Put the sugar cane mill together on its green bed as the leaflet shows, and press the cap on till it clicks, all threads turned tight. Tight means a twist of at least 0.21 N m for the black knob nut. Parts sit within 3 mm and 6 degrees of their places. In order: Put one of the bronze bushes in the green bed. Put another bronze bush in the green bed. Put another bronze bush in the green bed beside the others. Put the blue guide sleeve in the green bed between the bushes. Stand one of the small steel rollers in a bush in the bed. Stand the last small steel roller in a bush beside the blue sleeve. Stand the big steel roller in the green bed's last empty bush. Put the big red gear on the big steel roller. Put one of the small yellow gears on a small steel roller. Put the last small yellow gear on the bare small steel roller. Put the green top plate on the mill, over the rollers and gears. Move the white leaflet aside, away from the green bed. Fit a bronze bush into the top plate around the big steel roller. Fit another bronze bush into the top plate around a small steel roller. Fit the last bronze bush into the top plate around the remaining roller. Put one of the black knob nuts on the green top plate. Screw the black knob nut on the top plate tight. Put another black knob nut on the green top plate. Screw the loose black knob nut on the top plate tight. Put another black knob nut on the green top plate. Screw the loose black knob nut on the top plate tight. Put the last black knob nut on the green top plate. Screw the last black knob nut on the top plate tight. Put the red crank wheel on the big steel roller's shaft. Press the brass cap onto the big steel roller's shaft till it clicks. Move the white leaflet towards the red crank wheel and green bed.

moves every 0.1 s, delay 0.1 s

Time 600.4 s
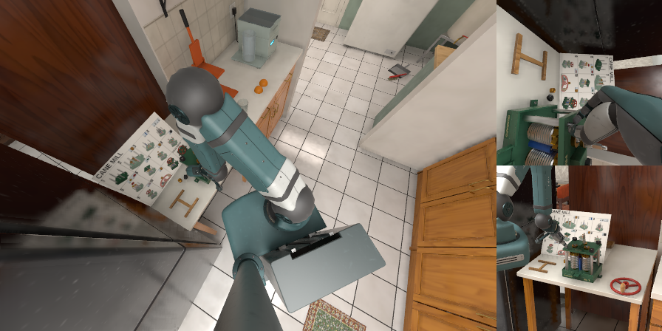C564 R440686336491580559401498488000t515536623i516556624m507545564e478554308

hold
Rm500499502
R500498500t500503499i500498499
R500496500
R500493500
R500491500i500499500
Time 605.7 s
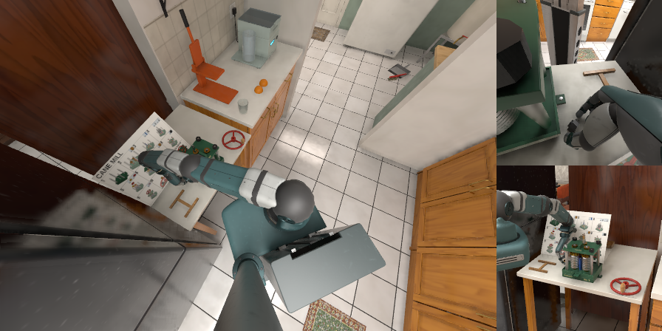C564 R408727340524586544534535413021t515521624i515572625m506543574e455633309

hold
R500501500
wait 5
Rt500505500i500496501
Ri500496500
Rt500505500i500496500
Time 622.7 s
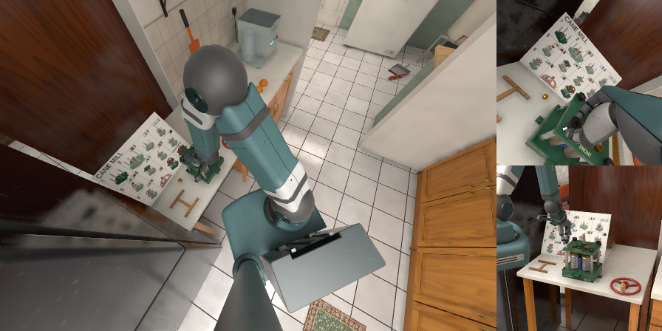C564 R440681337502600507413498549011t516528624i516565625m507545563e489545306

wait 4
R500500500
hold
hold
R500502500
R501503500500501501500
R501504500
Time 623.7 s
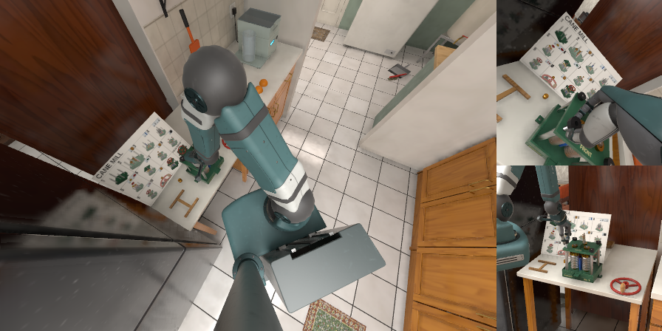C564 R440682337502600507413498549011t516528624i516565625m507545563e488545306

R500503501
R500503501
R500503500
R500503500
R500503500
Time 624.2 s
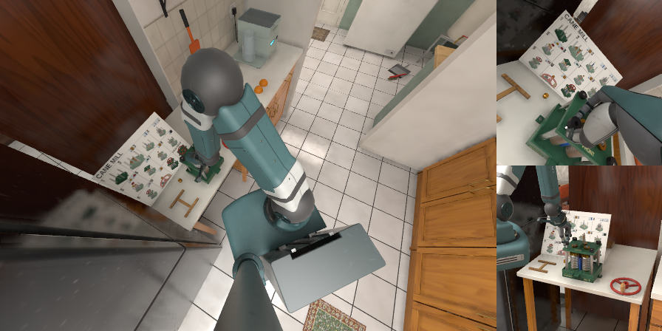C564 R440683337502600507413498550011t516528624i516565625m507545563e487547307

R500503500
R500504500
R500504500
R500504500
R501503500
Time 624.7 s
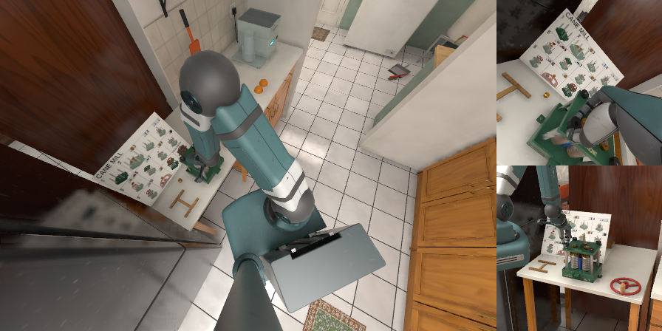C564 R440685337502600507413498550011t516528624i516565625m507545563e485548308

R501502500
hold
R500501500
hold
R500500500
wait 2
Rt501506498i501494498m500500501
Rt500496500i500504500m500500502
Rt498495500i501505500m500500503
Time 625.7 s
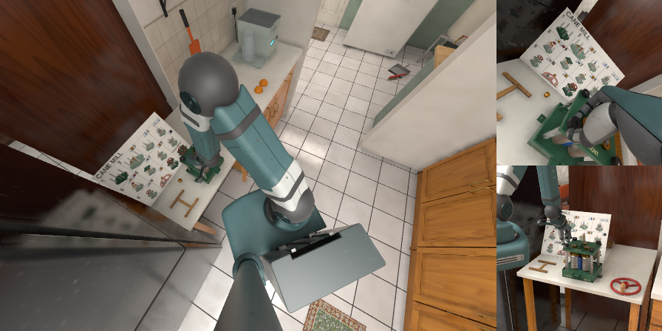C564 R440686337502600507413498550011t516528624i516565625m507545563e485549309

Rt493497500i507503500m500500503
Rt487502500i512498500
Rt485506500i515494500m500500502
Rt489508500i510492500
Rt498510500i503491499m500500502
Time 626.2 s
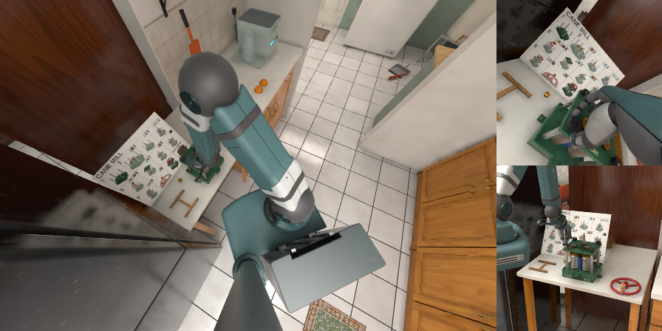C564 R440686337502600507413498550014t504526624i527566625m507545567e485549309

Rt506512499i495488497
Rt510513498i492487496
Rt511508499i494491497
Rt511507499
Rt511507499i494492497m500500501
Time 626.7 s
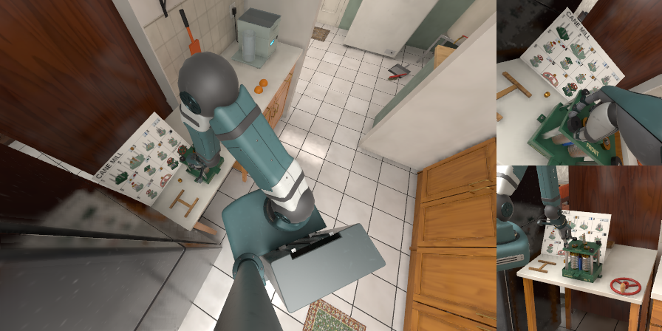C564 R440686337502600507413498550002t502535624i529558625m507545569e485549309

Rt512508498i493492497
Rt513509497i493492496
Rt513510497i493491496
Rt513512496i494490496
Rt511513496i495489496
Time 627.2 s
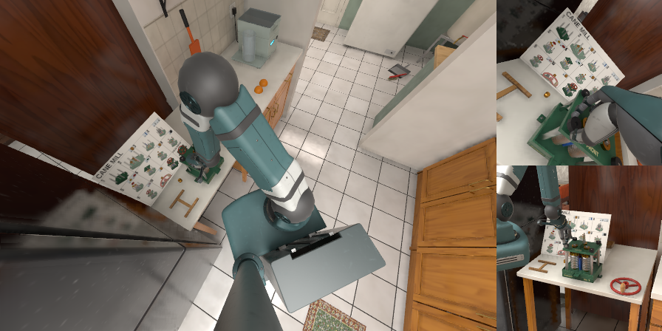C564 R440686337502600507413498550009t509530625i522562625m506545569e485549309

Rt509514496
Rt504499500i497502500
Rt503496500i498504500
Rt502495500i499505500
Rt496497500i504503500
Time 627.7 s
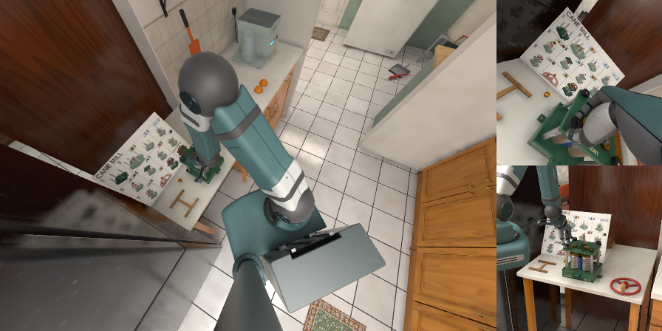C564 R440686337502600507413498550014t517526625i515567625m507545569e485549309

Rt489500500i511500500
Rt483505500i515495500
Rt485508500i514493500
Rt493509499i506491499
Rt503512499i498489498
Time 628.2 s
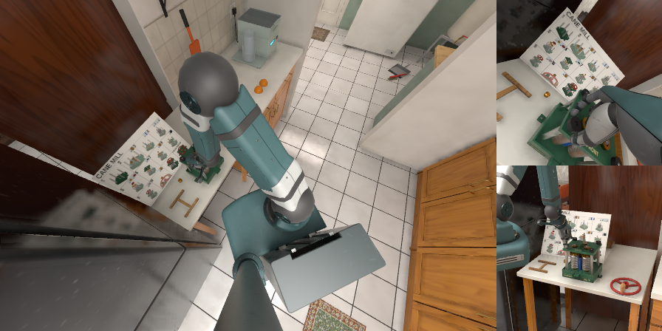C564 R440686337502600507413498550012t502528625i530565625m507545569e485549309

Rt510513498i493487496
Rt512508499i494490497
Ri494491497
Rt511507499i494492497
Rt511508498i493492496
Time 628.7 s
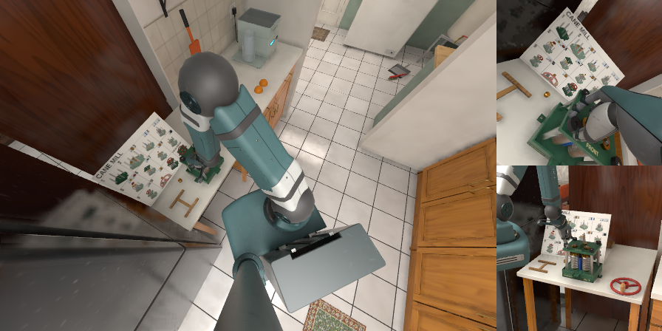C564 R440686337502600507413498550003t503534624i529559625m507545569e485549309

Rt512509497i493491496
Rt513510497i493491496
Rt513511496i494490496
Rt513513496i495489496
Ri497488496
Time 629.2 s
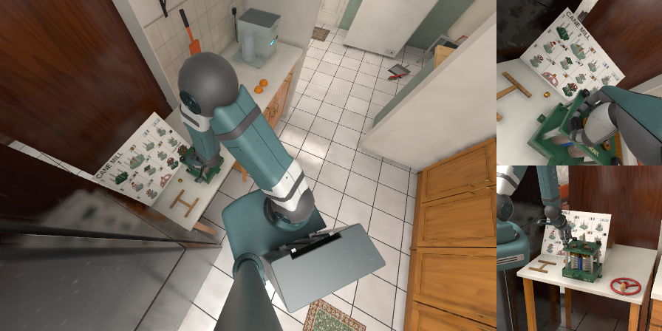C564 R440686337502600507413498550010t510529624i520564625m507545569e485549309

Rt506500500i497501500
Rt504498500i498503500
Rt503496500i498504500
R500500500t499497500i501503500
Rt491499500i507501500
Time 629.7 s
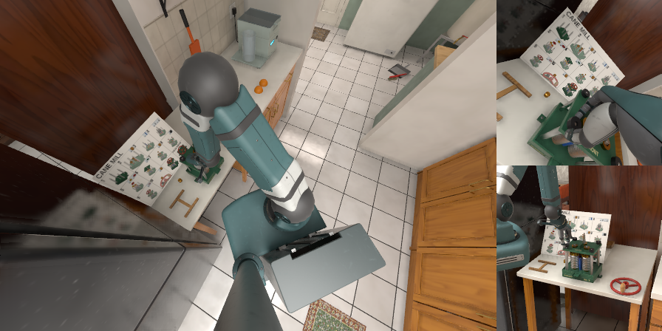C564 R440686337502600507413498550015t517526625i515567625m507545569e485549309

Rt485503500i514497500
Rt483507500i515493500
Rt490508500i510492500
Rt499510499i501490498
Rt508513499i495488497
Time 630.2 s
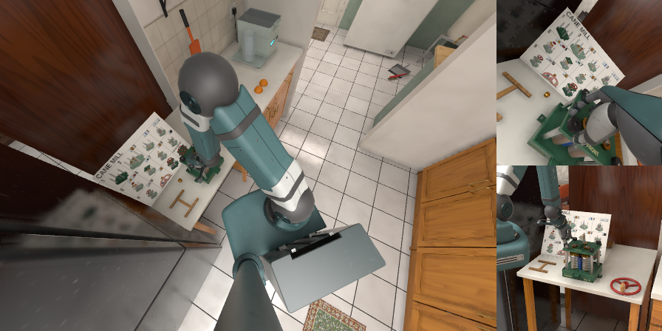C564 R440686337502600507413498550009t500529625i531563626m507545569e485549309

Rt510513498i493487496
Rt511508499i494491497
Rt511508499i494491497
Rt511508498i493492496
Rt512509498i493491496
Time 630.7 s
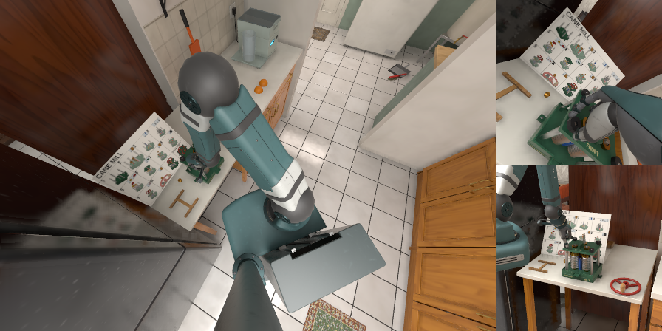C564 R440686337502600507413498550003t503533625i529559625m507545569e485549309

Rt513509497i493491496
Rt514511496i493490496
Rt514512496i494489496
Ri495488496
Rt510515496
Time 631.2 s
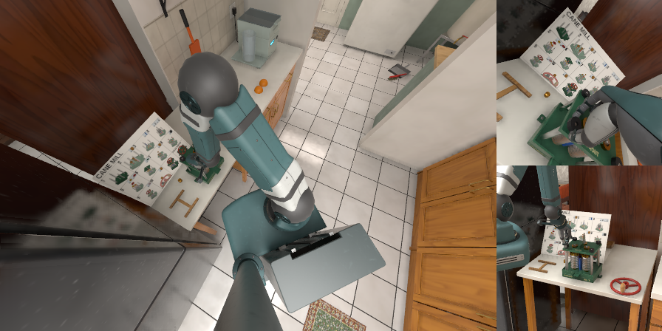C564 R440686337502600507413498550011t511528625i519564625m507545569e485549309

Rt505499500i498501500
Rt503496500i499504500
Rt500496500
Rt495498499i505502499
Rt487502500i512499500
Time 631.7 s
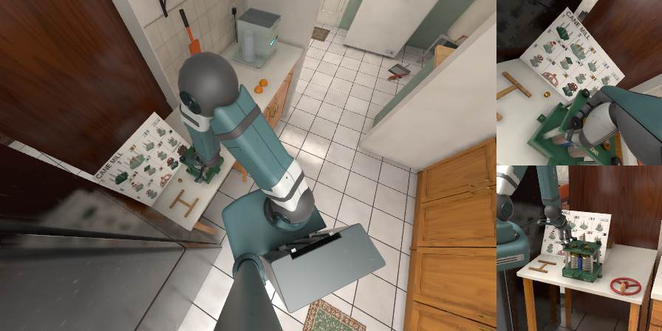C564 R440686337502600507413498550017t517524625i515568626m507545569e485549309

Rt484506500i516495500
Rt487508500i513493500
Rt496510500i505491499
Rt504512499i496488498
Rt509513498i492487496
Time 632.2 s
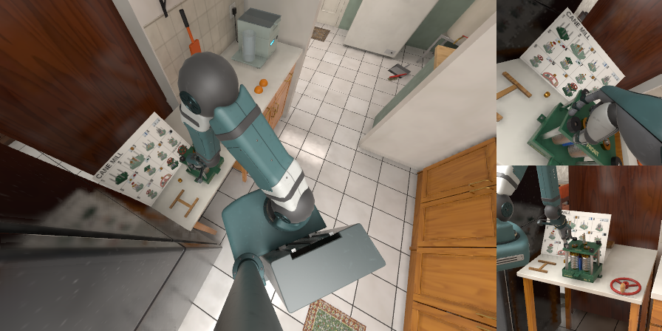C564 R440686337502600507413498550005t500532625i532560625m507545569e485549309

Rt512509499i494491497
hold
Rt512508499i495492497
Rt512509498i494492497
Rt512509497i492492496
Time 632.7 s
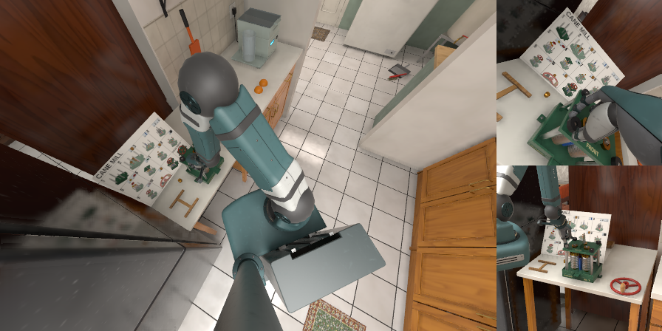C564 R440686337502600507413498550005t505532625i528560625m507545569e485549308

Rt512510496i492491496
Rt512512496i493490496
Rt511513496i495488496
Rt509514496i498488496
Rt504499500i498501500
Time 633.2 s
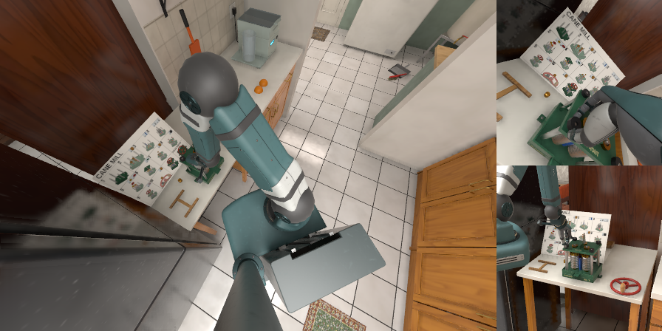C564 R440686337502600507413498550010t515529625i516564625m507545569e485549309

Rt502496500i499504500
Rt502495500i499505500
Rt497497500i502504500
Rt490500500i509501500
Rt484504500i515496500
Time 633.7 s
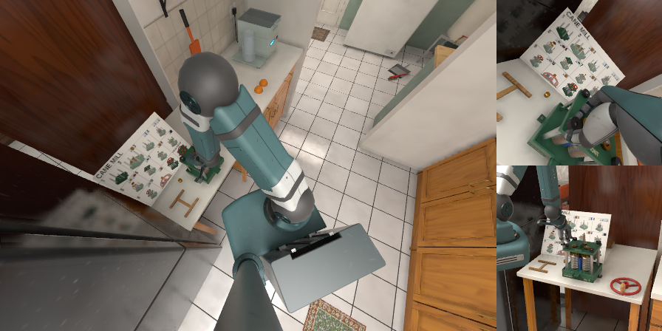C564 R440686337502600507413498550018t516524625i516569625m507545569e485549309

Rt484508499i515492499
Rt492509499i508491499
Rt501511499i499490498
Rt509513499i494488497
Rt510512499i493488497
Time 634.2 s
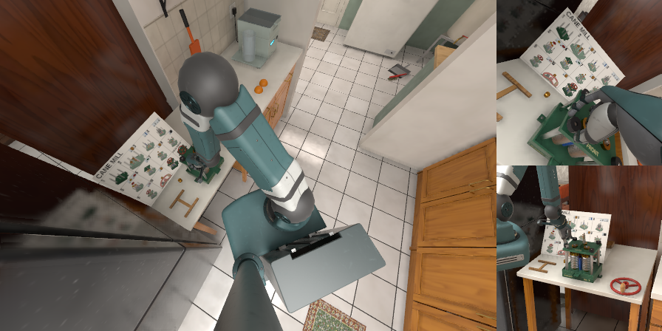C564 R440686337502600507413498550004t500533624i531560625m507545569e485549309

Rt511507500i495491498
Rt511507499i494492497
R500501500t512507498i494492496
Rt513508497i493492496
Rt513509497i493491496
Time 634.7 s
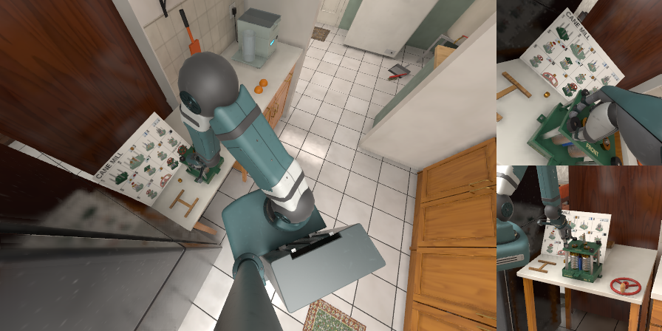C564 R440686337502600507413498550004t504533625i527560625m507545569e485549309

Rt513511496i493491496
Rt513512496i494490496
hold
Rt509514496i498488496
Rt504498500i497502500
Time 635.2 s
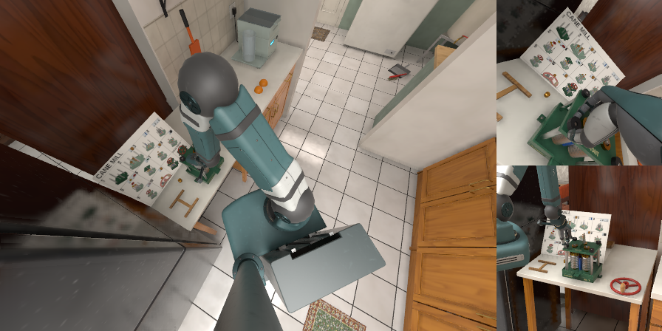C564 R440686337502600507413498550011t513528624i517564625m507545569e484549309

Rt503495500i498505500
Rt500496500i500505500
Rt494498500i507502500
Rt486502500i513498500
Rt484506500i516493500
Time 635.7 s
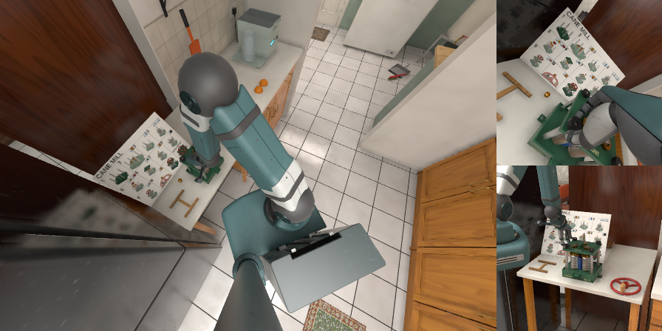C564 R440686337502600507413498550017t515524624i517569625m507545569e485549309

Rt488508500i511492500
Rt498510500i503491499
Rt506513499i495488497
Rt510514498i492487496
Rt511508499i494491497
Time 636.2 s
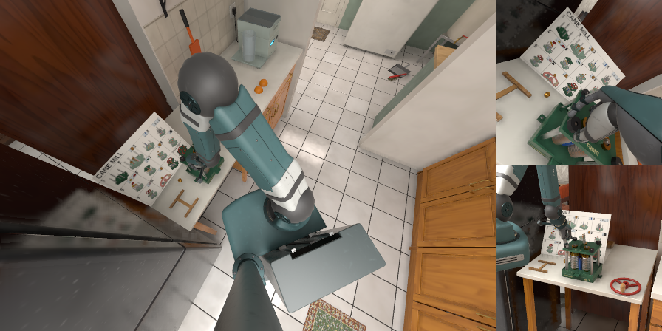C564 R440686337502600507413498550003t501534625i531559625m507545569e485549309

Ri494491497
Rt511508499i494491497
Rt512509498i493491496
Rt513509497i493491496
Rt513511496i493490495
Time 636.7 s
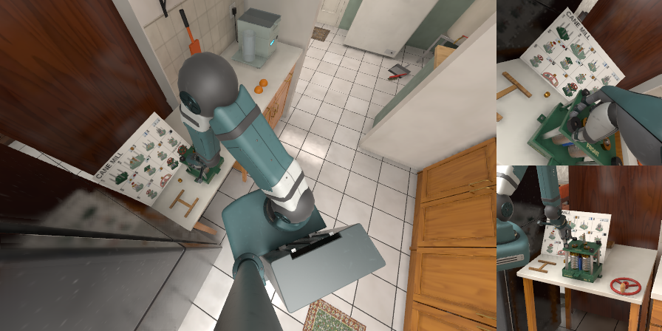C564 R440686337502600507413498550006t504532625i526561625m507545569e485549309

Rt513512496i494489496
Rt512513496i495488496
hold
Rt505500500i497501500
Rt504497500i499504500
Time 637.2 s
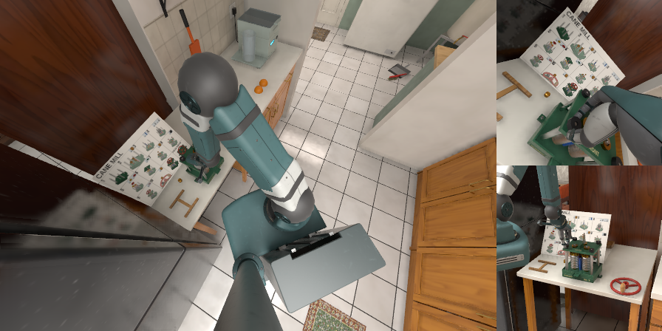C564 R440686337502600507413498550012t514528625i516565625m507545569e484549309

Rt502496500
Rt496498499i504503499
Rt489501500i511499500
Rt483505500i515495500
Rt485508500i514493500
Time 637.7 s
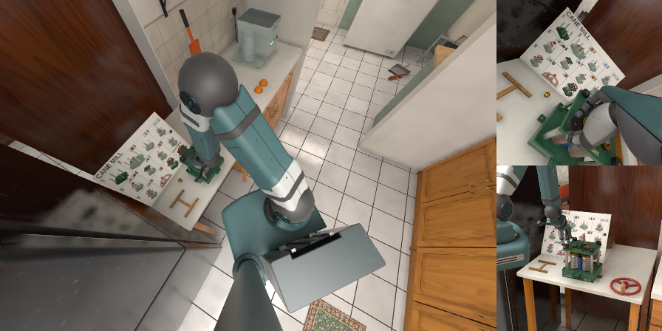C564 R440686337502600507413498550017t513524624i519569625m507545569e485549309

Rt493509499i506492499
Rt503512499i498489498
Rt510513499i493487497
Rt512509499
Ri494491497
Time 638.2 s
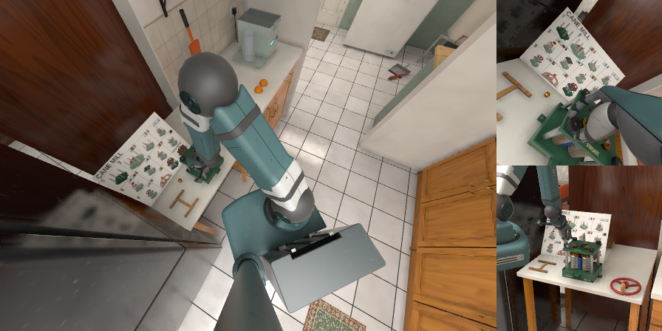C564 R440686337502600507413498550002t501534625i530558625m507545569e484549309

Rt512508499
Rt512509498i493491496
Rt513510497i493491496
Rt513510497i493491496
Rt512512496i493490495
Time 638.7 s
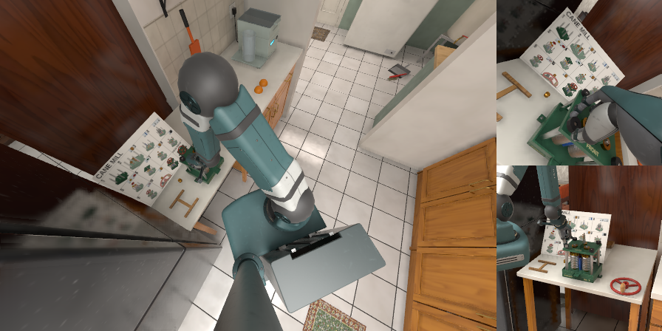C564 R440686337502600507413498550007t506531625i525561626m507545569e484549309

Rt511513496i494489496
Rt510514496
Rt505499500i497501500
Rt503497500i498503500
Rt502495500i499505500
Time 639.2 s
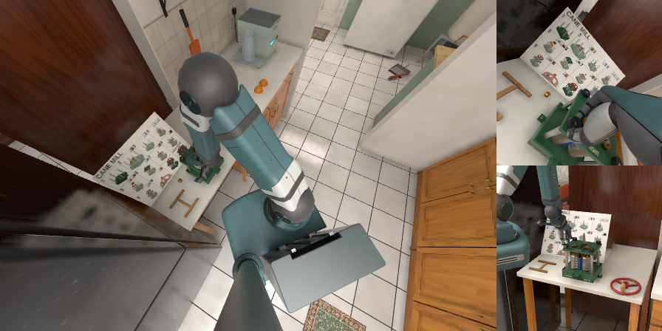C564 R440686337502600507413498550012t516528625i515566625m507545569e484549309

R500500500t499496500i502503500
Rt492499500i508501500
Rt485503500i514496500
Rt484507500i515493500
Rt490509499i510492499
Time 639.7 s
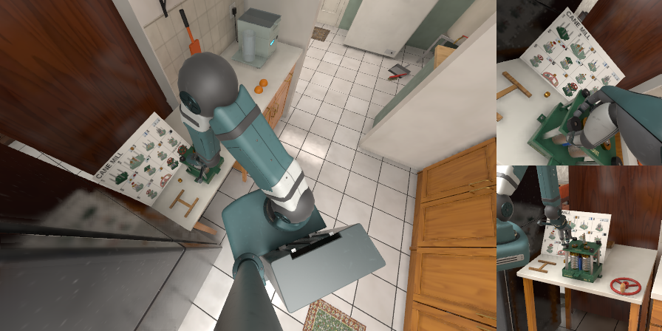C564 R440686337502600507413498550017t510525625i522568626m507545569e484549309

Rt499511499i501491498
Rt507513499i494488497
Rt510513499i492487497
Rt511507500i494491498
Rt511507499i495492497
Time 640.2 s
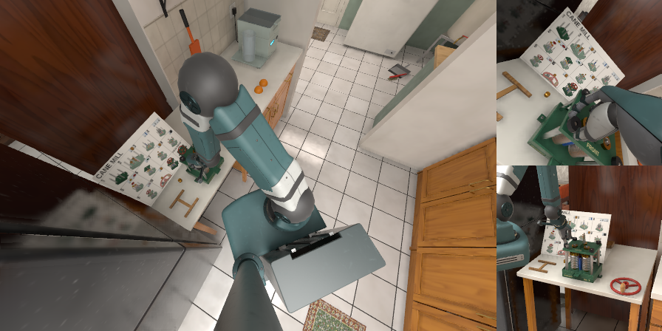C564 R440686337502600507413498550001t502535625i529558625m507545569e484549309

Rt512507498i494492496
Rt512509497i494492496
Rt512509497i493491496
Rt513511497i494490496
Rt512512496i494489496
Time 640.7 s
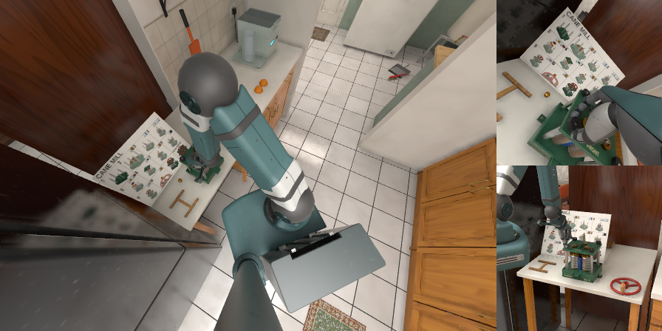C564 R440686337502600507413498550007t507531625i524562625m507545569e485549309

Rt511513496i495488496
hold
Rt505498500i498502500
Rt503496500i500505500
Rt501495500
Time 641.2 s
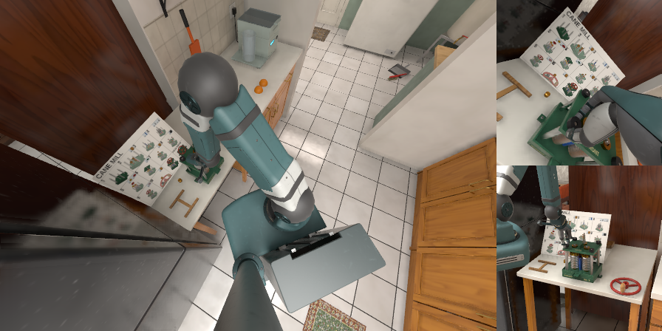C564 R440686337502600507413498550011t516528625i515565625m507545569e484549309

Rt494497500i505503500
Rt487501500i512499500
Rt483506500i515494500
Rt487509499i512492499
Rt495510499i504491499
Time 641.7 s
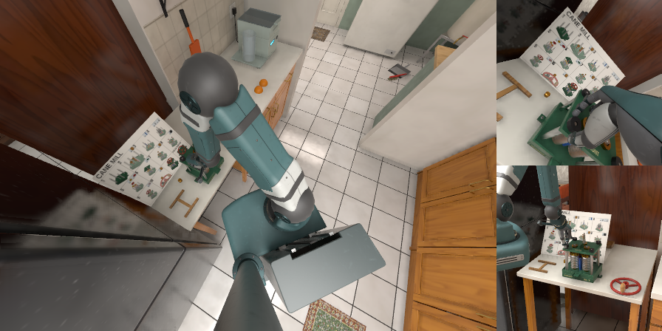C564 R440686337502600507413498550013t503527625i529566626m507545569e484549309

Rt505512499i497489498
Rt510513499i493487497
Rt511508499i494490497
Rt511508499i494491497
Rt511508498i494491496
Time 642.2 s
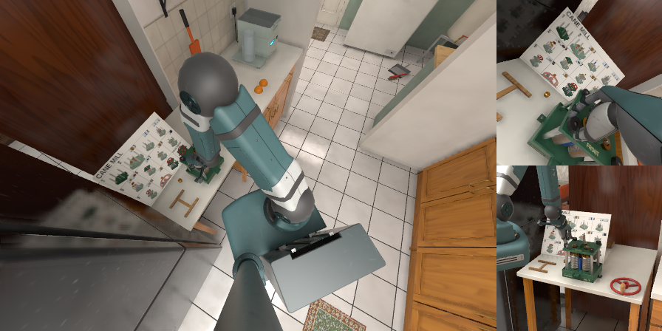C564 R440686337502600507413498550002t502534625i529559625m507545569e484549309

Rt512508498i493491496
Rt513509498i493491496
Rt513510497i493491496
Rt513511497i493490496
Rt512513496
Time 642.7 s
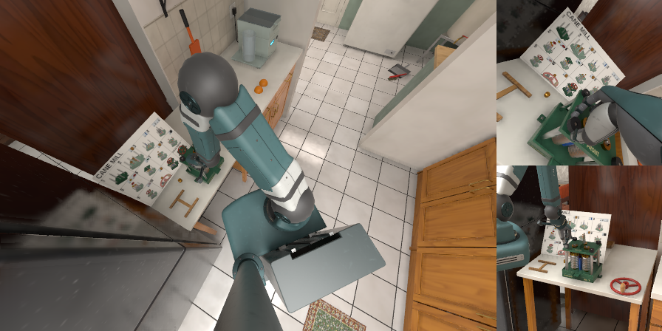C564 R440686337502600507413498550009t507530625i523563626m507545569e484549309

Rt511514496i497487496
Rt505500500i497500500
Rt504497500i498503500
Rt503496499i499504499
Rt499497499i503503499
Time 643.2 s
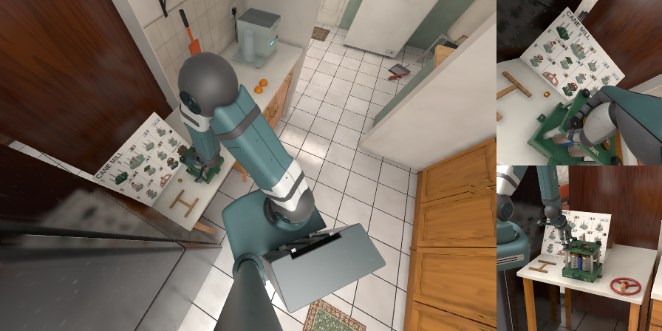C564 R440686337502600507413498550015t516526625i515567626m507545569e484549309

Rt490500500i509500500
Rt484504500i514496500
Rt484508500i515493500
Rt491509500i508492500
Rt501511500i500490499
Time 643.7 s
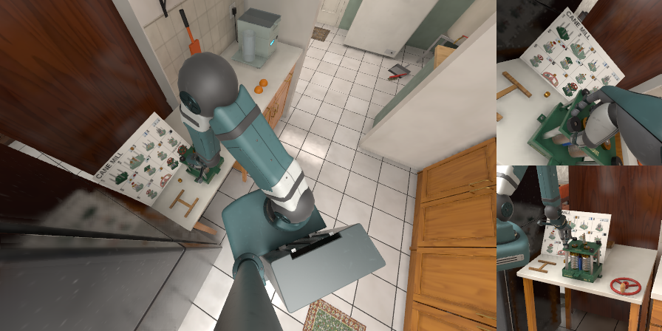C564 R440686337502600507413498550010t501529625i531564625m507545569e484549309

Rt509513499i494487497
Rt511513498i493487496
Rt512508499i494491497
Ri493491497
R500500500t513508498i493491496
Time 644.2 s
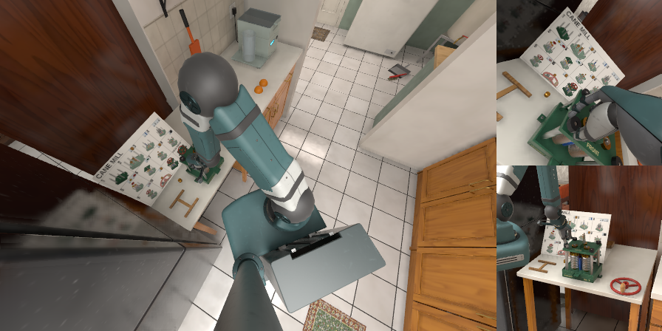C564 R440686337502600507413498550003t502534625i530559625m507545569e484549309

Rt513509497i493491495
Rt513510496i492490495
Rt513511496
Rt512512496i494488496
Rt510514496i496488496
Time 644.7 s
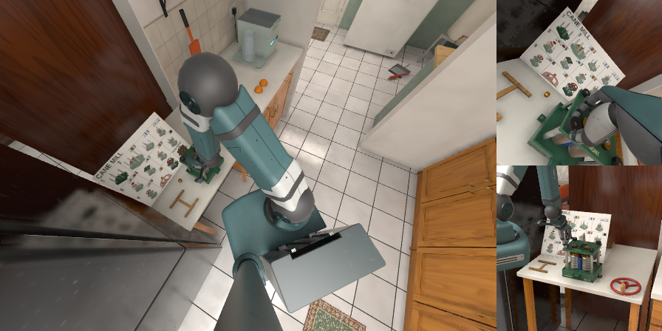C564 R440687337502600507413498550010t511529624i520564625m507545569e484549309

hold
Rt503498500i498502500
Rt501495500i499505500
Rt500495500i501505500
R500500500t493498500i507502500
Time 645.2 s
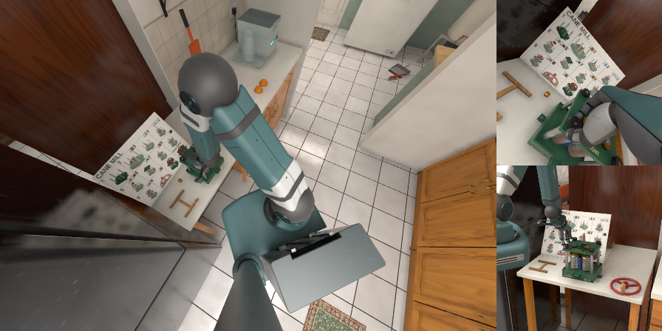C564 R440686337502600507413498550015t517526624i515567625m507545569e484549309

Rt486502500i513498500
Rt483507500i515493500
Rt488508500i511492500
Rt498510500i503491499
Rt507512499i496488497
